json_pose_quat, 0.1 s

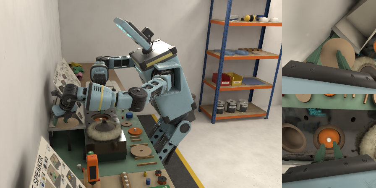R 427 136 173, -1 0 -100, -26 97 0, 26. L 654 404 248, 30 -43 -85, -84 -54 -2, 50. Base. Camera 556 1639 835, -23 -91 -34, -97 24 3
{"right": {"position": [0.427, 0.136, 0.173], "rotation": [0.004, 0.129, -0.992, 0.001], "gripper": 0.026}, "left": {"position": [0.654, 0.404, 0.248], "rotation": [0.122, 0.843, -0.464, 0.243], "gripper": 0.050}, "base": [0.000, 0.000, 0.000]}

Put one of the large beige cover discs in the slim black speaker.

{"left": {"position": [0.654, 0.403, 0.259], "rotation": [0.127, 0.833, -0.482, 0.240], "gripper": 0.042}}
